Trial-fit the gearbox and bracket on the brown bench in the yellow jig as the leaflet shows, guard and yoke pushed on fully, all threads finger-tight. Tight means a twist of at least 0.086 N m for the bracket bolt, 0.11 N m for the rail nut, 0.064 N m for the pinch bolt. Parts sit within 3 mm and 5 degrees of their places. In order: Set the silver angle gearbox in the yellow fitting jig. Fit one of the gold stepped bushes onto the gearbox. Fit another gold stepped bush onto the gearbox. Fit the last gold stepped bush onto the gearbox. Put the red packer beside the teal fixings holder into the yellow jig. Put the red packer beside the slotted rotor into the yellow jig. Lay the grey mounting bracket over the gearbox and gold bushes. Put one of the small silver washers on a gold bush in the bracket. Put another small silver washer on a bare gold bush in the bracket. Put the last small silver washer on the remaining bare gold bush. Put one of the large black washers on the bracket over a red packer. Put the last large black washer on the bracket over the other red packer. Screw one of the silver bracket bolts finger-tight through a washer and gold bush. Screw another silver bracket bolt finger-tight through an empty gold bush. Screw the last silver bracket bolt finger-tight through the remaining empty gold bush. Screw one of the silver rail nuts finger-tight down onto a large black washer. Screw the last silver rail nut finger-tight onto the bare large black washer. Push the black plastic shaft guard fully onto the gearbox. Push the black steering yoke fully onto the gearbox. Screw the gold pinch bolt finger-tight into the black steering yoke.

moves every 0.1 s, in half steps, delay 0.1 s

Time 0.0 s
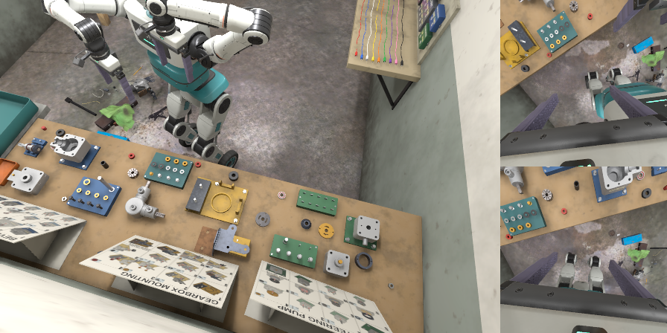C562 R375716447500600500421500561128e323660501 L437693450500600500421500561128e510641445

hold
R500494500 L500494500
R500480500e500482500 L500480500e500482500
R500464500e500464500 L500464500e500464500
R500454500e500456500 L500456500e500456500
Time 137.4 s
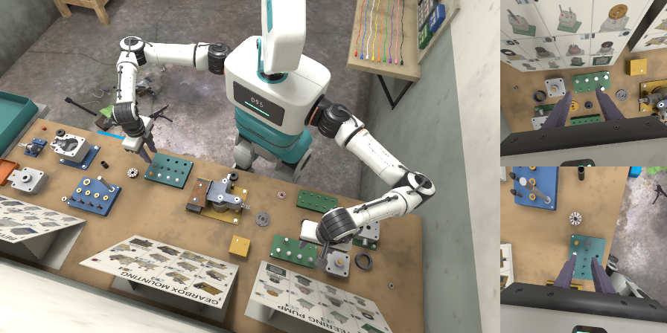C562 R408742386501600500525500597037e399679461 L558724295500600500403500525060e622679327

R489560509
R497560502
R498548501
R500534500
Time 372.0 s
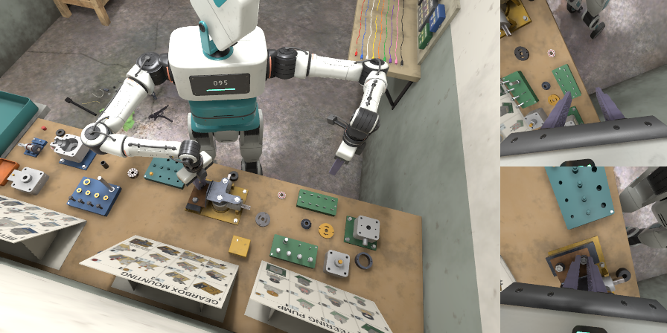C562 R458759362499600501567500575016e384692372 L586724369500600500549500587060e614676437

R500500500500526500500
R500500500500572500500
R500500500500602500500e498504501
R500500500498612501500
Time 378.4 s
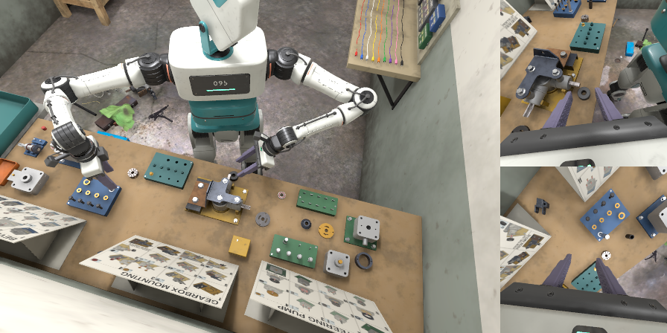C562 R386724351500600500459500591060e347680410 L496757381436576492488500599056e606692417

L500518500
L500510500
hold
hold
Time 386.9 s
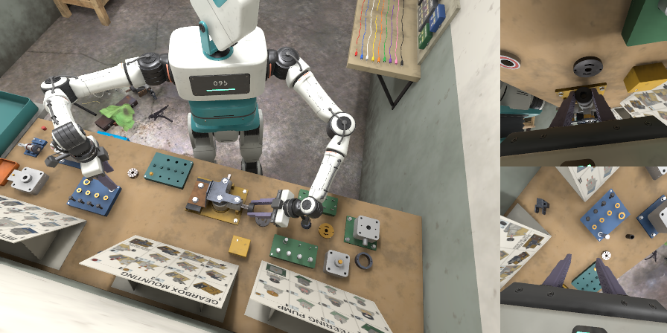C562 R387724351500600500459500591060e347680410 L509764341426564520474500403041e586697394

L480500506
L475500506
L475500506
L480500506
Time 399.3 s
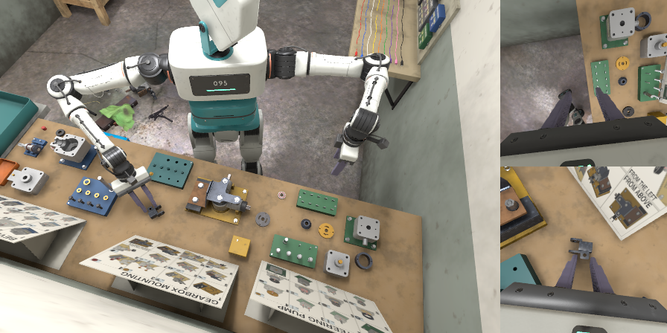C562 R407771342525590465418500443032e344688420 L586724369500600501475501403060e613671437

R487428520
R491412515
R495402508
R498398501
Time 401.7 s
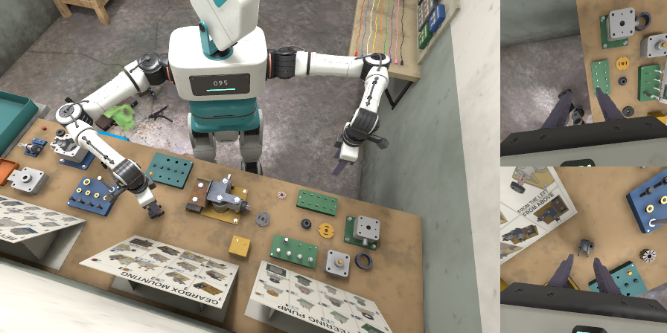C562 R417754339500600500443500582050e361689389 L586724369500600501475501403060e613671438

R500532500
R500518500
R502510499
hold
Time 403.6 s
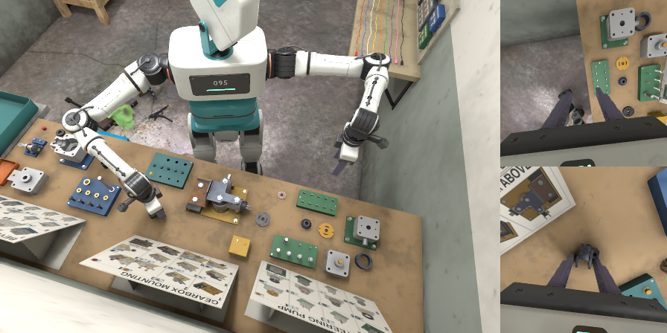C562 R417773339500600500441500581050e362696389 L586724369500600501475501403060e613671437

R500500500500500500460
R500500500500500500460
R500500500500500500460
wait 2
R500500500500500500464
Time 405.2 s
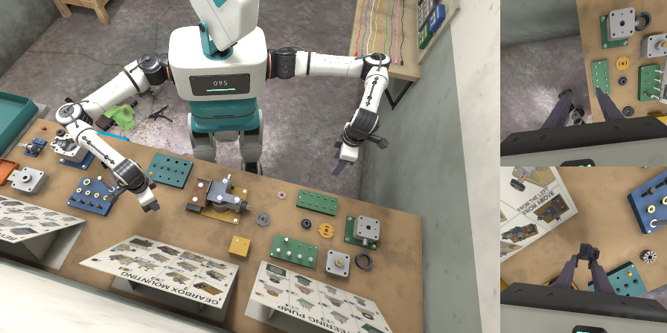C562 R417750339500600500441500581035e361687389 L586724369500600501475501403060e613671437

R520414513500494500500
R538438526501490502500
R560466543501484502500
R579488557500478500500
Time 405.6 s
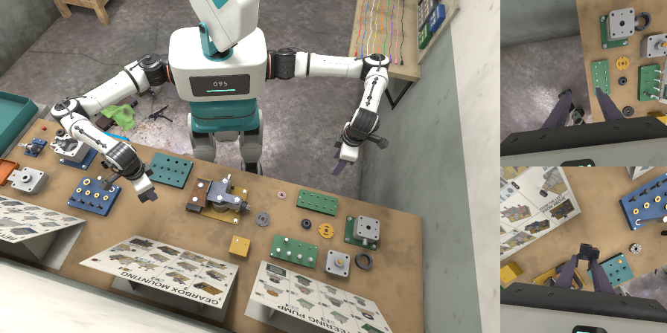C562 R422731342500600500438500579035e363681386 L586724369500600501475501403060e613671437

R586498561500476500500
R587500563502476499500
R588500565502478499500
R588500565500478500500e558488461
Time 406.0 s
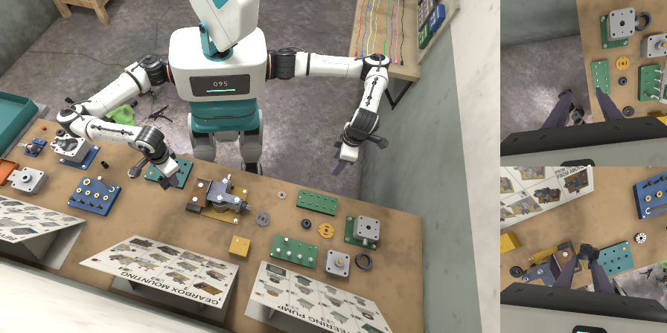C562 R440730355500600500426500567035e371680380 L586724369500600501475501403060e613671437

R588498565500476500500
R590498564501476497500
R589500562501476497500
R587500563500476500500
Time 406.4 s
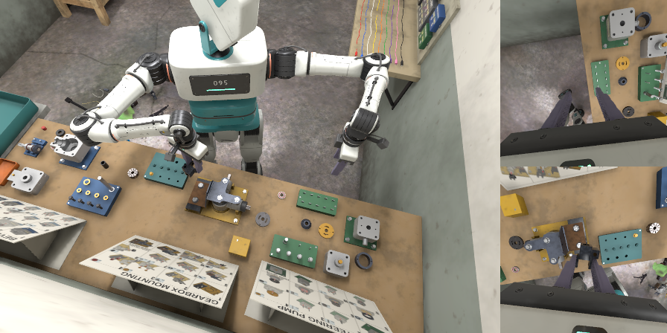C562 R459730369500600500415500553035e386678371 L586724369500600501475501403060e613671437

R588500565500476500500
R587500563502476499500
R581504557502478499500
R571514552499482498500
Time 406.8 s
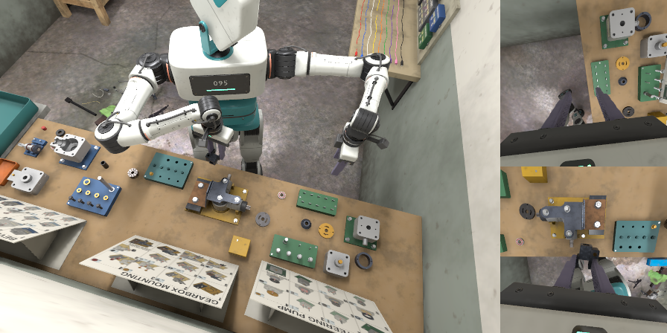C562 R478730383500600500407500537035e407677365 L586724369500600501475501403060e613671437

R551542536499486498500
R530572521
R513594509502496499500
R504602502
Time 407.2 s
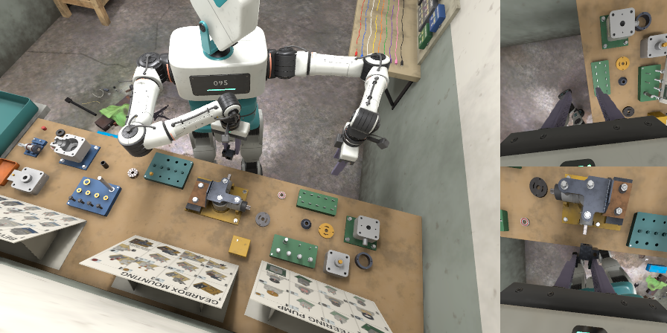C562 R490740392500600500404500527035e421681364 L586724370500600501475501403060e613671437

R500598500
R499584498e495536503
R498558497
R497534495
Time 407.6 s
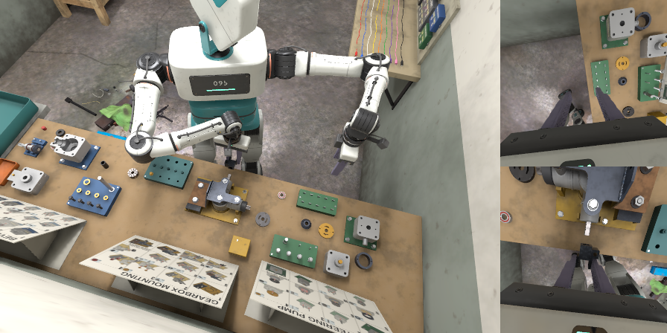C562 R490761392500600500403500526035e420692365 L586724369500600501475501403060e613671437

R498514494
R498502494
R498498497
R499498498
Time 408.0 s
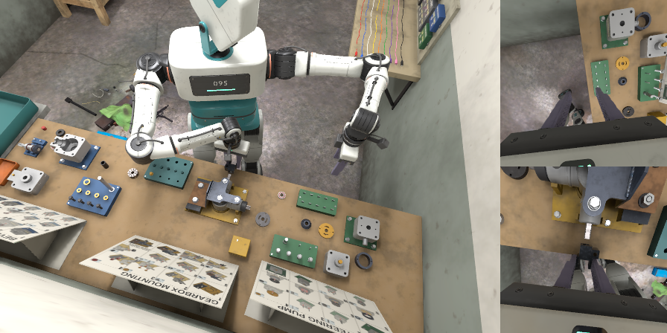C562 R490766391500600500403500526035e419694365 L586724369500600501475501403060e613671437

hold
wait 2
R500498493497500499500
R500500486496502500500
R498500485
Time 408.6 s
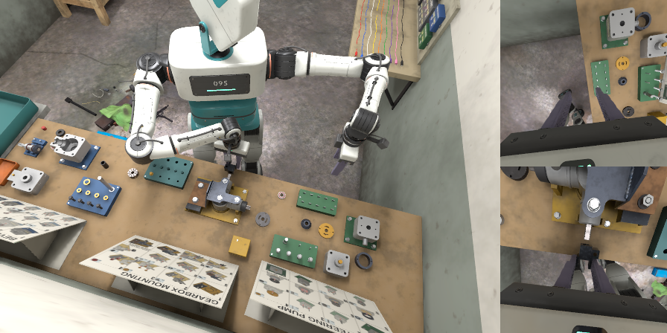C562 R490765390501600500403501526035e419694365 L586724369500600501475501403060e613671437

R496500486
R496498486
R498498489
R498498494
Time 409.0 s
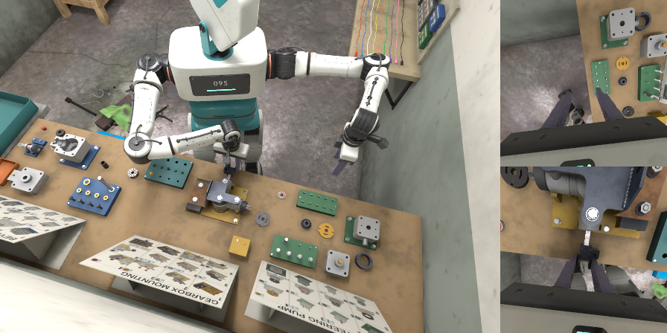C562 R489766387500600499404501527035e418694365 L586724369500600501475501403060e613671437

hold
hold
R496498490
R494498480
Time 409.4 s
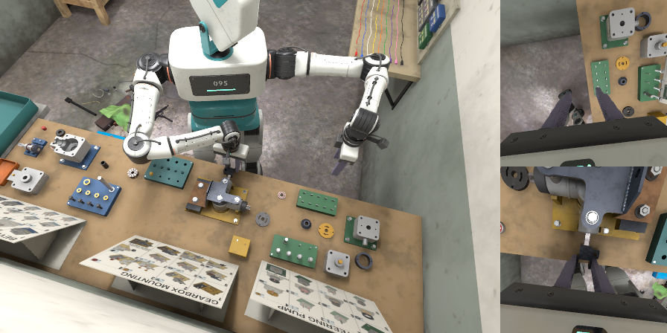C562 R489766386500600499404501527035e418694365 L586724369500600501475501403060e613671437

R493498474
R493498474
R493498478
R495498484
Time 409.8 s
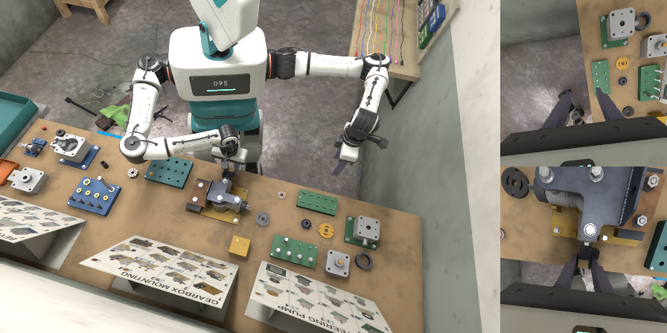C562 R488766381500600499404501527035e415693365 L586724369500600501475501403060e613671437

R497498492
hold
hold
R498500494497500499512
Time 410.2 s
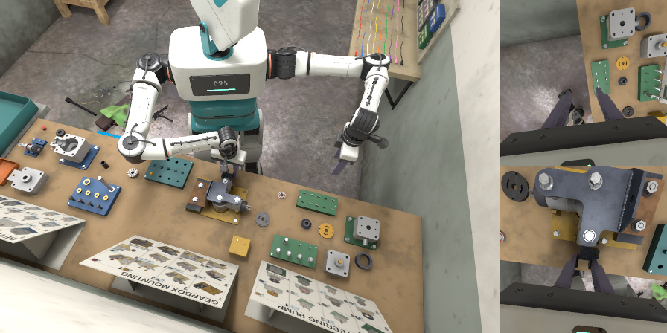C562 R488766380500600500403501526035e414693365 L586724370500600501475501403060e613671438

hold
hold
hold
hold
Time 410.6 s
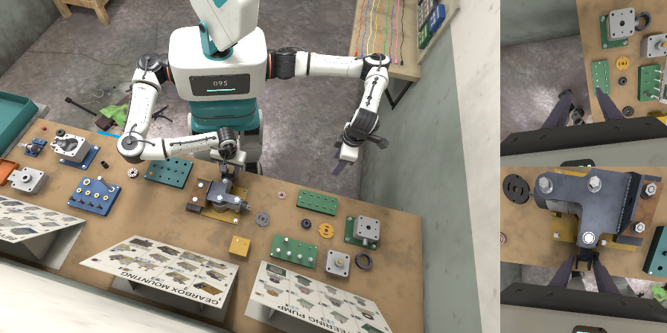C562 R487765379501600499404501526047e413693365 L586724369500600501475501403060e613671437

hold
hold
R501488502
R501472502
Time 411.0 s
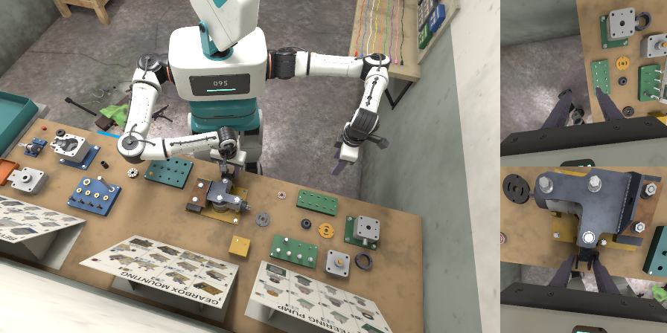C562 R487765379501600498404501526047e413693365 L586724369500600501475501403060e613671437

R500444500
R497422499
R494410499500498500500
R486412500501492502478e489448498
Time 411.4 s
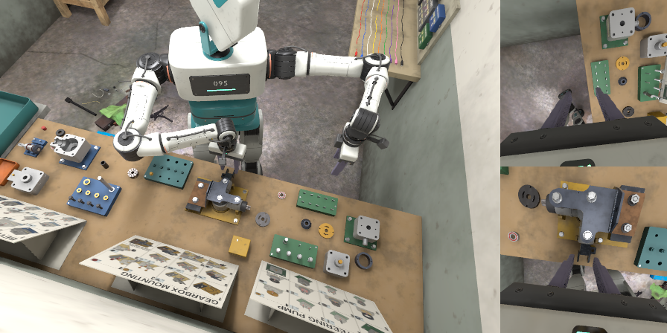C562 R487752379501600498403501526047e413688364 L586724369500600501475501403060e613671437

R465436496501480502500
R443464491501470502500
R420486486501458502500
R405496484500448500500
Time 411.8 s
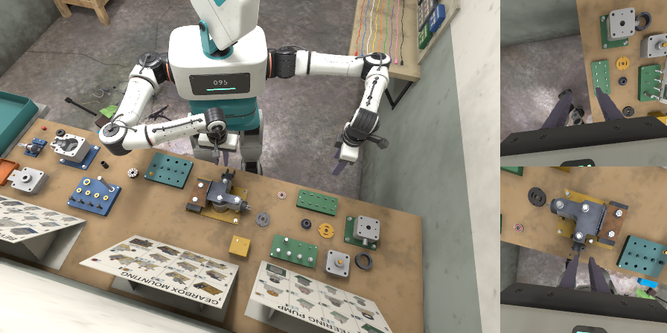C562 R478739378501600499400501509025e406680365 L586724369500600501475501403060e613670438

R399500486501446502500
R398500484499446503500
R399500483499444503500
R399502486501444502500
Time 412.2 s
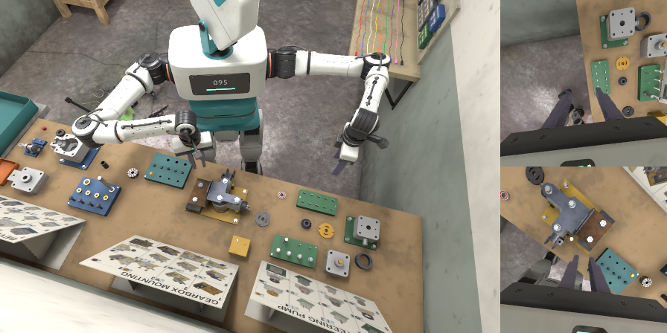C562 R456739374501600498405501468025e383681372 L586724369500600501475501403060e613670438

R398502489501444502500
R398500491499444503500
R397500499499444503500
R397500506499444503500
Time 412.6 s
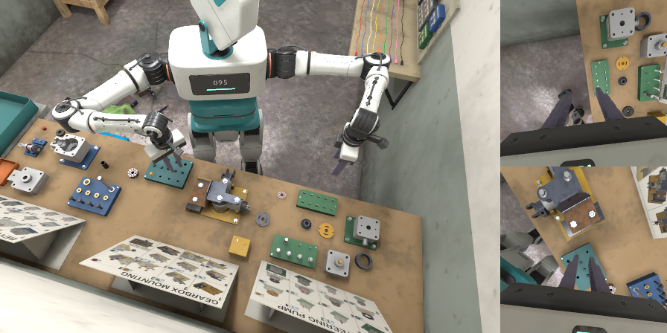C562 R433739372501600499426500432025e363683387 L586724369500600501475501403060e613670438

R396500516499444503500
R400500525501446502500
R413510527501454502500
R430522523499462503500
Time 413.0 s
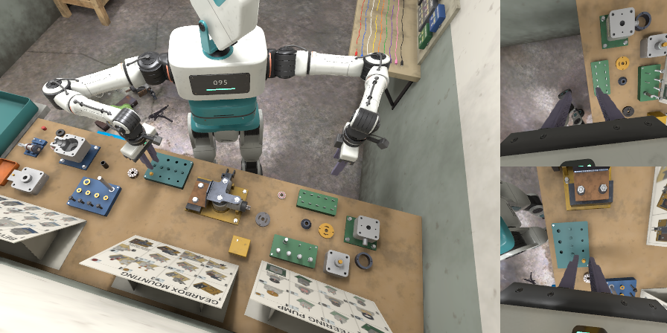C562 R411740376501600499459500409025e347682410 L586724369500600501475501403060e613670438

R454540517499476503500
R477554508501486502500
R489560502
R497560499
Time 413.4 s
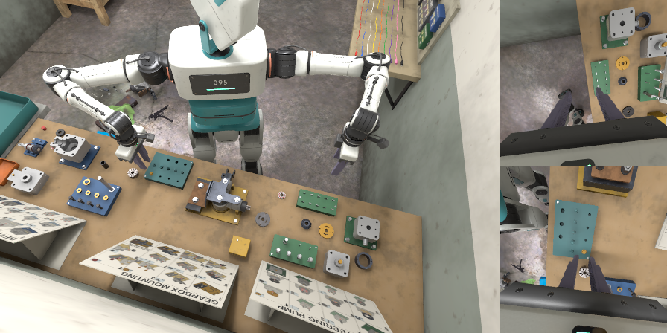C562 R403749379500600500475500403025e342682424 L586724370500600501475501403060e613670438

R500548500
R500534500
R500518500
R500508500
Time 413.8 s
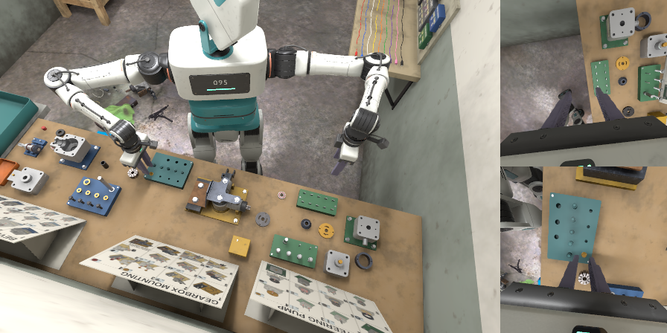C562 R403759379500600500475500403025e342684424 L586724369500600501475501403060e613670438

R500504500
hold
hold
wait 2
R502508499500504500500e501512497 Le500510500
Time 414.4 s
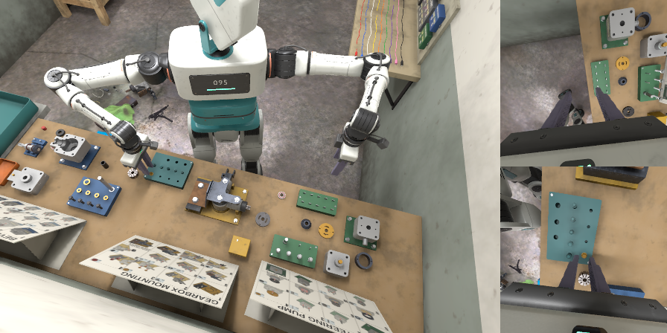C562 R403760379500600500474500403025e342684424 L586724369500600501475501403060e613670438

R501516497500506500500
R501524497500506500500
R501528497500506500500
R502526499500504500500
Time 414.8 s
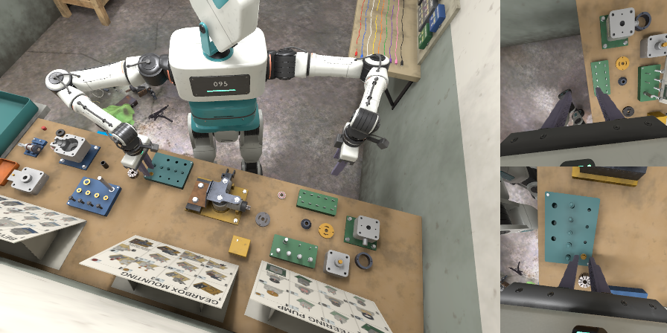C562 R403763379500600500471500404025e343686423 L586724369500600501475501403060e613672437

R500520500
R500512500
hold
hold
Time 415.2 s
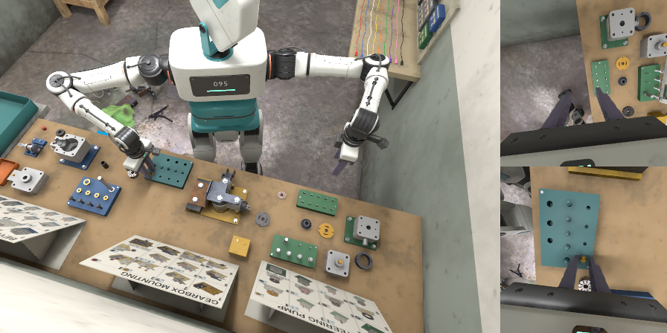C562 R403767379500600500469500405025e343687422 L586724369500600501475501403060e613672437

R500500500500500500475
hold
hold
hold
hold
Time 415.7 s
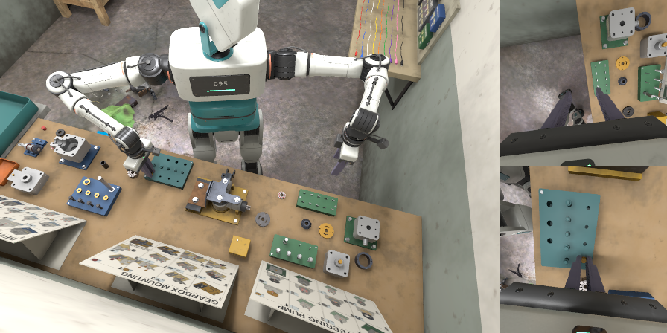C562 R403767379500600500469500405011e343687422 L586724369500600501475501403060e613672437

hold
hold
hold
R500486500
R500470500
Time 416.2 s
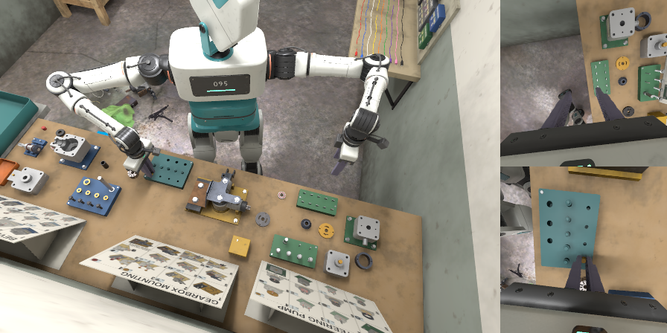C562 R403767379500600500469500405011e343687422 L586724369500600501475501403060e613672437

R500444500
R500422500
R500404500
R502398499
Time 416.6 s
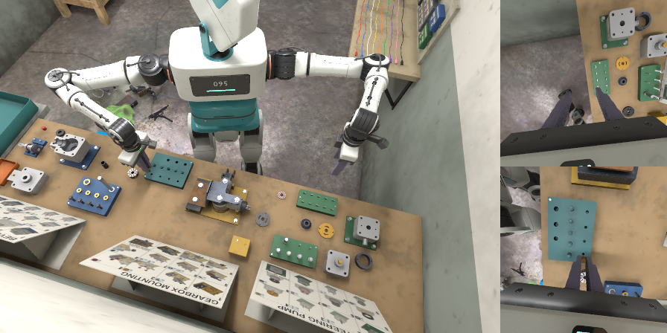C562 R403753379500600499469499405011e342685424 L586724369500600501475501403060e613672437

R512408493503490501500
R525426484503478501500
R546456476500458500500
R566482470500440500500e534502412
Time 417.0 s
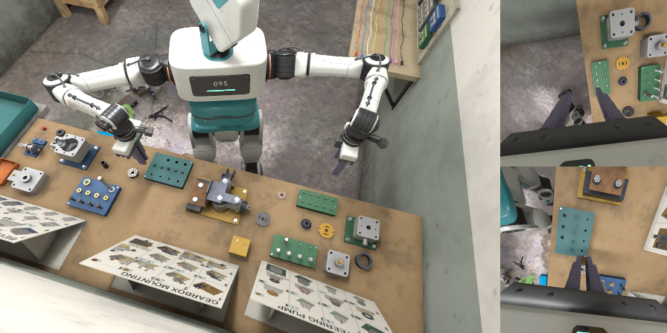C562 R407735376500600500481500402011e344683418 L586724369500600501475501403060e613672437

R582496476500424500500e548502404
R591500487500414500500e556504405
R592502496499412498500e560508415
R591500502499412498500e564504422
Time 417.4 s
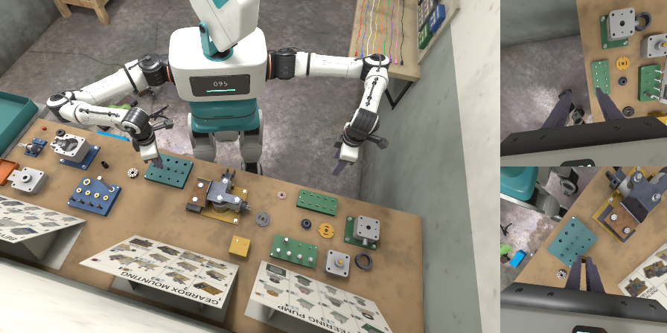C562 R425734372499600500539501408011e354684397 L586724369500600501475501403060e613672437

R590500504499412498500e572504426
R592500503500412500500e573484432 Le500500500
R590502504502412499500e580480440
R591500506501412497500e580490447
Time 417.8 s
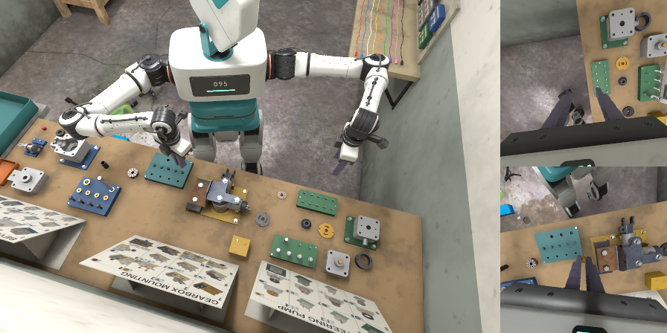C562 R445734373499600500588501452011e370683380 L586724369500600501475501403060e613672437

R591500506501412497500e586490453
R590500504499412498500e584474461
R590500504499412498500e586480467
R586500505499414498500
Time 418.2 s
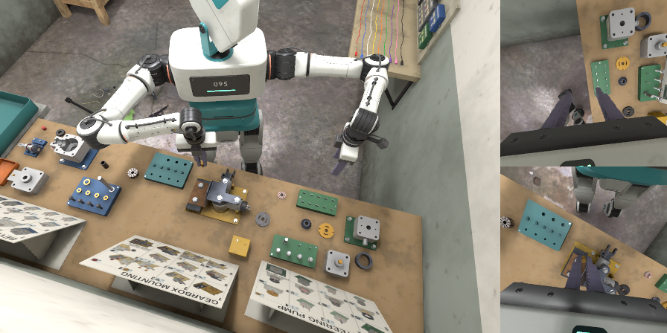C562 R465734374499600500598501517011e389679370 L586724369500600501475501403060e613672437

R574512505501428497500
R559528503501444497500
R536544501499464498500
R517554501499482498500
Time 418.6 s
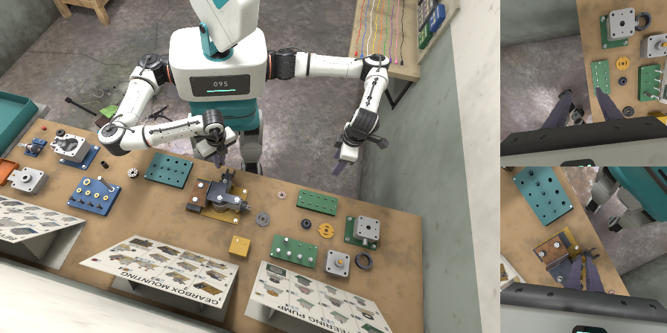C562 R480738375500600500578500562011e405680365 L586724369500600501475501403060e613672437

R506548501
R500534500500498500500
R500520500
R500508500
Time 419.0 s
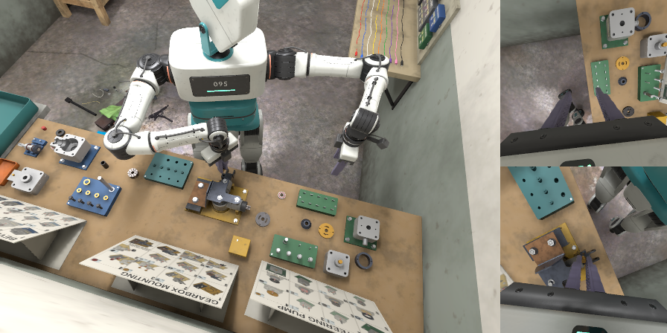C562 R481747375500600500575500566011e407686365 L586724369500600501475501403060e613672437

R500504500
hold
hold
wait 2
R497508499500500496500
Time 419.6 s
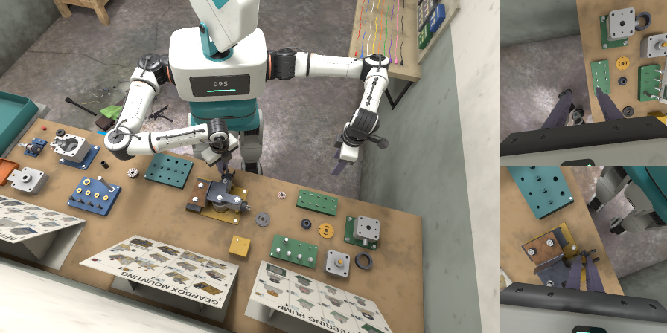C562 R481748375500600500575500566011e407687365 L586724369500600501475501403060e613672437

R497518499497500492500
R497524499497500492500
R500524500497500492500
R500522500
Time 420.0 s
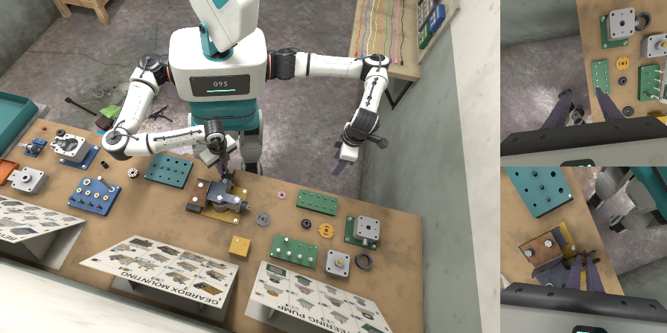C562 R480751375504600499575498566011e403689365 L586724369500600501475501403060e613672437

R500518500
R500516500
R503516501
R502516499
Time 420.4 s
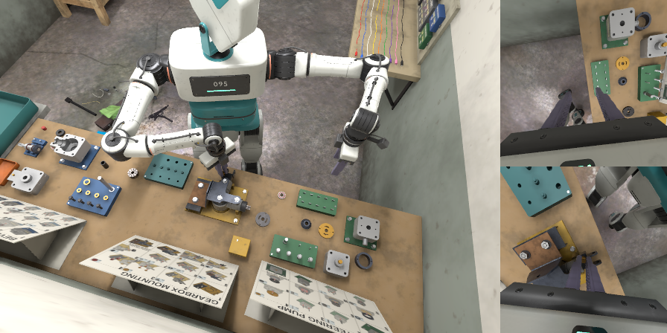C562 R480756375506600498575497566011e402692366 L586724369500600501475501403060e613672437

R502514499
R500508500
hold
hold
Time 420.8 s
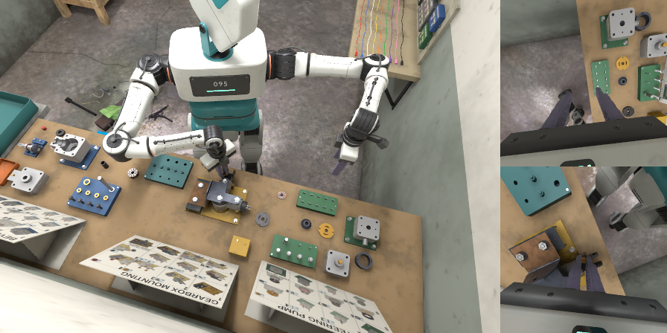C562 R481758375506600498575497566011e402693366 L586724369500600501475501403060e613672437

R500502500503546498500e498500501
R500502500506594498500
R500502500508610497500
R500502500508610497500
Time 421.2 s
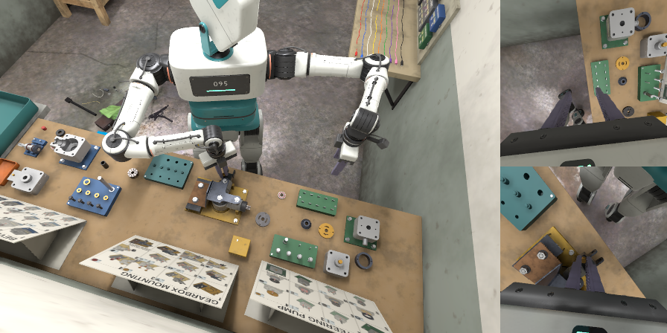C562 R481758375506600498593495537011e402694366 L586724369500600501475501403060e613672437

R500502500508612497500
R501502502506612498500
R501502502509610499500
R503502501508610497500
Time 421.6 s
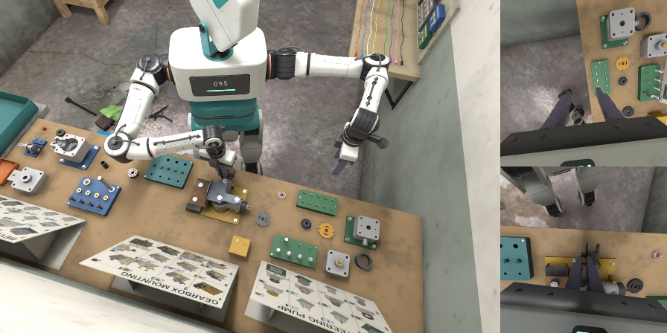C562 R480758375506600497590493456011e402697367 L586724369500600501475501403060e613672437

R502502499508612497500e499514503
R502502499508612497500
R502502499508612497500
R502502499506610498500
